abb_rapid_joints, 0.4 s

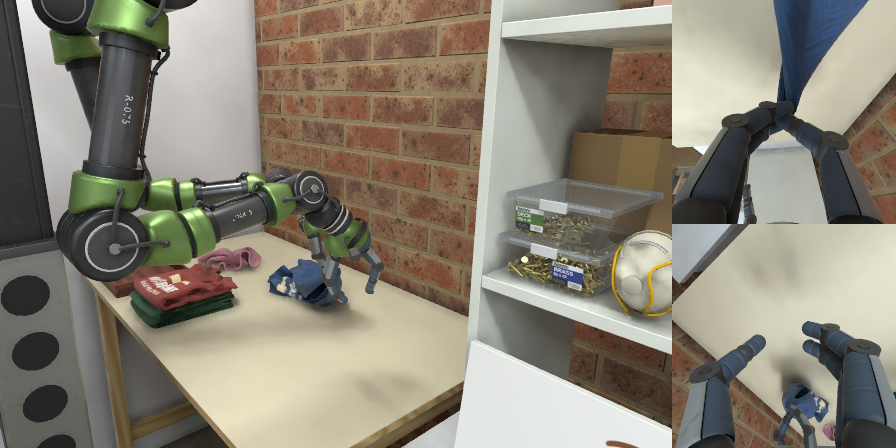R joints 0 -22 122 -20 -53 -147, 421 -252 188, 18 0 -98, -89 43 -16, 40, tips 0 -29 145, 12 28 146, -12 28 147. L joints -29 3 91 -7 -45 -145, 527 -54 158, 10 -34 -93, 99 -5 12, 0, tips 0 -2 141, 12 2 143, -12 -5 146. Torso joints 798. Base. Camera -195 -948 587, 61 75 -27, 77 -63 0
T_ROB_R: MoveAbsJ [-0.1,-22.3,121.5,-20.4,-53.4,-147.4], vmax, fine, tool0;
T_ROB_R: g_MoveTo 40.3;
T_ROB_R: Set_thumb [0.0,-29.3,145.2];
T_ROB_R: Set_index [11.5,27.9,146.3];
T_ROB_R: Set_middle [-11.5,28.4,147.1];
T_ROB_L: MoveAbsJ [-28.8,3.3,91.5,-6.9,-44.5,-145.2], vmax, fine, tool0;
T_ROB_L: g_MoveTo 0.0;
T_ROB_L: Set_thumb [0.0,-1.7,141.5];
T_ROB_L: Set_index [11.5,1.6,143.5];
T_ROB_L: Set_middle [-11.5,-5.3,146.1];
Set_torso [797.6];
Set_base [0.0,0.0,0.0];

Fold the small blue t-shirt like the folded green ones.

T_ROB_R: g_MoveTo 40.5;
T_ROB_R: Set_thumb [0.0,-29.5,145.0];
T_ROB_R: Set_index [11.5,28.0,146.2];
T_ROB_R: Set_middle [-11.5,28.4,147.0];
T_ROB_L: MoveAbsJ [-35.6,6.6,79.0,-14.9,-37.4,-135.5], vmax, fine, tool0;
T_ROB_L: g_MoveTo 0.1;
T_ROB_L: Set_thumb [0.0,-23.7,125.7];
T_ROB_L: Set_index [11.5,18.8,133.0];
T_ROB_L: Set_middle [-11.5,18.9,132.9];
Set_base [0.0,0.1,0.0];
